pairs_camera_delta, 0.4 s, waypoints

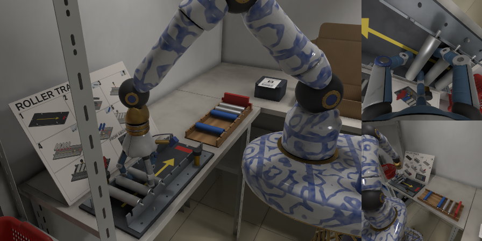R -105 159 833, 3 89 45, -53 40 -75, 53, tips 0 -30 147, 32 16 147, -35 16 146. Base. Camera 562, -2 -89 -46

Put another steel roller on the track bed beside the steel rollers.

position x=-1 y=-1 z=-1 rotation rx=+0.1 ry=+0.0 rz=+0.0 grip=-4 thumb thumb_x=+0 thumb_y=+0 thumb_z=+0 index index_x=-4 index_y=+2 index_z=+1 middle middle_x=+6 middle_y=+1 middle_z=+1 | base forward=+0 left=+0 turn_left=+0.0
